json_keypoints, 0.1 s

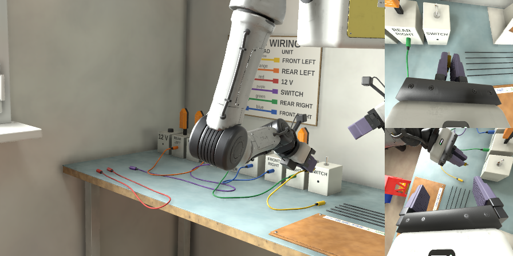R 239 -119 227, 41 68 -61, 80 -59 -12, 94. L 339 -35 112, 29 -77 -57, -94 -35 0, 10. Base. Camera -972 662 456, 95 -25 -17, -25 -97 2
{"right": {"points": [189.9, -200.5, 299.4, 193.6, -85.3, 233.3, 284.9, -152.3, 219.9]}, "left": {"points": [303.8, 57.3, 179.9, 324.7, -40.4, 111.8, 353.2, -29.7, 111.9]}, "base": [0.0, 0.0, 0.000]}

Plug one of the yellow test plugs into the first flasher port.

{"right": {"points": [189.9, -200.3, 299.5, 193.7, -85.2, 233.3, 284.9, -152.3, 220.0]}, "left": {"points": [304.4, 57.0, 233.6, 329.7, -38.1, 164.1, 348.6, -30.9, 164.2]}, "base": [0.2, 0.1, 0.000]}
